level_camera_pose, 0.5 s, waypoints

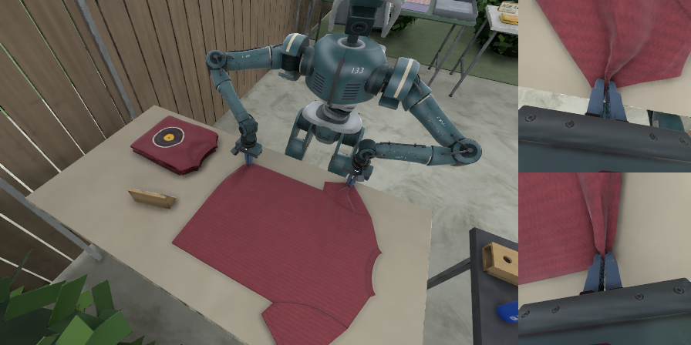R -29 845 770, 1 100 0, -88 0 48, 5. L 420 846 655, 0 100 1, -88 0 47, 6. Base. Camera 1661, 2 77 64, 100 -2 0
R493711442501600500412500548005 L605711414500600501412500547006 B500500500

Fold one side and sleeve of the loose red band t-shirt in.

R492706442501600501412501548007 L606706413501600501412500548007
